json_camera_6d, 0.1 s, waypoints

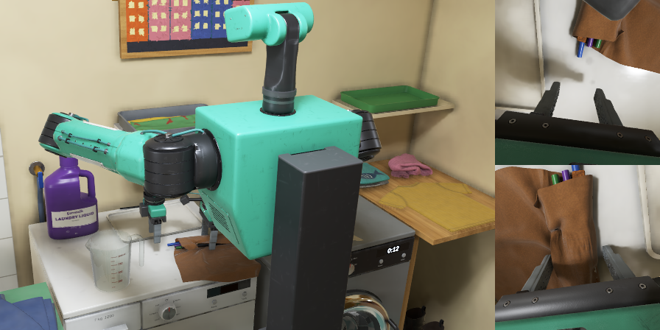R -130 247 1962, -12 93 35, -34 -36 87, 78. L -297 221 1894, -7 90 43, 37 42 -83, 55. Base. Camera 991, 5 -93 -38
{"right": {"position": [-0.130, 0.247, 1.962], "rotation": [-0.933, 0.018, -0.360, -0.341, -0.364, 0.867], "gripper": 0.078}, "left": {"position": [-0.297, 0.221, 1.894], "rotation": [0.928, -0.101, 0.358, 0.366, 0.423, -0.829], "gripper": 0.055}, "base": [0.000, 0.000, 0.000]}

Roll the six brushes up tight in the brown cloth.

{"right": {"position": [-0.130, 0.247, 1.962], "rotation": [-0.933, 0.018, -0.360, -0.341, -0.364, 0.867], "gripper": 0.072}, "left": {"position": [-0.297, 0.221, 1.895], "rotation": [0.926, -0.096, 0.364, 0.369, 0.428, -0.825], "gripper": 0.055}, "base": [0.000, 0.000, 0.000]}
